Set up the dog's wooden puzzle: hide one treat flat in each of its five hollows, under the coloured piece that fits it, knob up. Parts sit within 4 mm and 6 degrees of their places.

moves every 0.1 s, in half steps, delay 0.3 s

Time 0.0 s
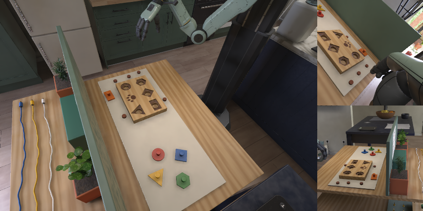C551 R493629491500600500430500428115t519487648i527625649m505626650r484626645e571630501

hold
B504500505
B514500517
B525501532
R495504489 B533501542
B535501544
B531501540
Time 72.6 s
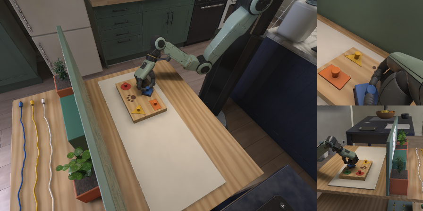C551 R492672414516597479420500440008t522536629i524572630m508554578r487551569e577659462

R498512500
R498510500
hold
hold
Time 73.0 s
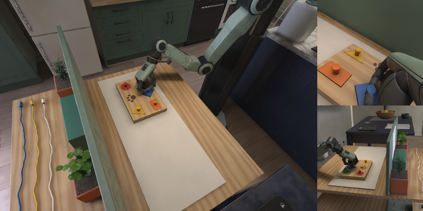C551 R492675414515597481419501442008t522536629i524572630m508554578r487551569e580660461

hold
Rt500502499i500498499
R500502500t500500499i500499500
Rt500499500i500501500
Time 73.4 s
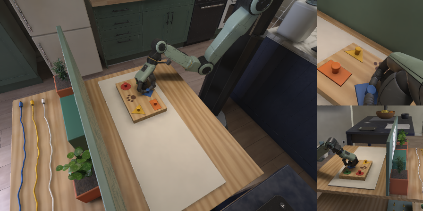C551 R492676414515597481419501442008t522536629i524572630m508554578r487551569e580660461

hold
Rt500498500i500501499
R500496500t500498500i500501500
R500480500t500494501i499505500m500500501r500500501
R502464500t500492500i499510500m500499506r500499505
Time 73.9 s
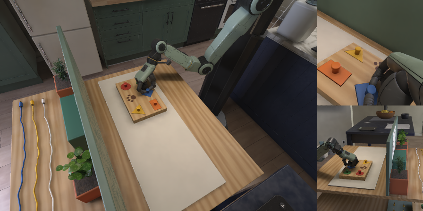C551 R492676414515597481419501442009t522535629i524574631m508554578r487551569e580660462

R510458503t500491500i499512500m500500507r500499507
R521456509t499491504i498512501m500500507r500499507
R534442515t497492508i498509505m500500506r500499505
R546428520t498495505r500499503
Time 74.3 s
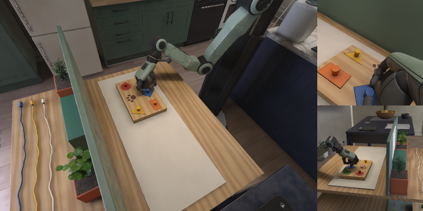C551 R492672414515597481419501442018t522529629i523579630m508553580r487550571e578660461

R551424523t499499501
R551426523r500500501
R550432521495502505500m500500501
R544442518490504513500t501500500
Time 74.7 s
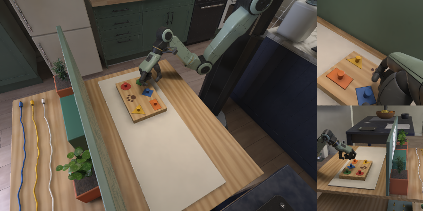C551 R499659417514597481418501442034t520519635i521592635m508553588r487549579e578659462

R534460515490502511500
R523478509493500505500
R509490505
hold
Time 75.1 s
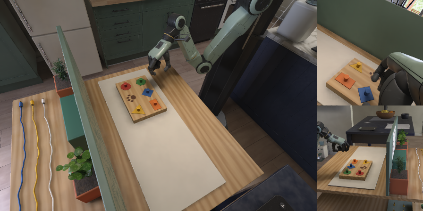C551 R510644422508597477417494444034t520520634i521593635m508553590r487549579e578660463

hold
hold
R502500500
hold
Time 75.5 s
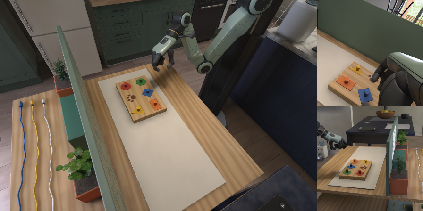C551 R513641423505596474417490445034t521520634i521593635m508553590r487549579e580661465

hold
hold
hold
hold
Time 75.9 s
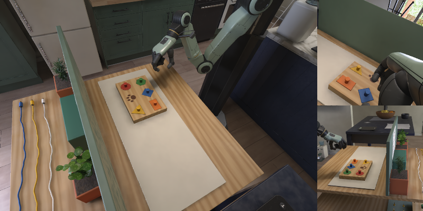C551 R513641423506596474417490445034t521520634i521593635m508553590r487549579e580661465

hold
hold
hold
hold
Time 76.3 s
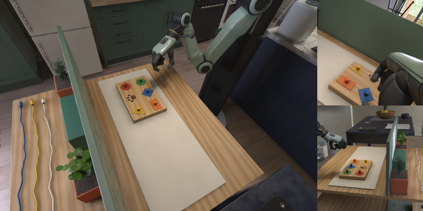C551 R513641423506596474417490444034t521520634i521593635m508553590r487549579e580661465

hold
hold
hold
hold
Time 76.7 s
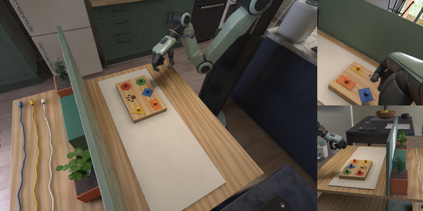C551 R513641423506596474417490444034t521520634i521593635m508553590r487549579e580661465

done
